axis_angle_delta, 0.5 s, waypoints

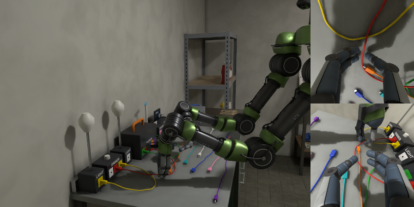R 630 98 83, 35 82 -46, 92 -19 36, 20, tips 0 -19 145, 12 18 146, -12 19 147. L 692 233 24, 15 7 -99, 40 -92 0, 13, tips 0 15 146, 12 -15 146, -12 -14 146. Base. Camera 543 1237 526, 16 -97 -20, -99 -15 -4

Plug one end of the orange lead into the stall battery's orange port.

right position: 0.0 0.0 0.0; gripper: 2.0; thumb: 0.0 0.0 0.0; index: 0.0 0.0 0.0; middle: 0.0 0.0 0.0
left position: 0.0 0.0 -0.8; rotation: 0.16 -0.99 -0.04 0.1; gripper: 0.0; thumb: 0.0 -1.1 0.0; index: 0.0 0.7 0.0; middle: 0.0 0.8 0.0
base: 0.0 0.0 0.0
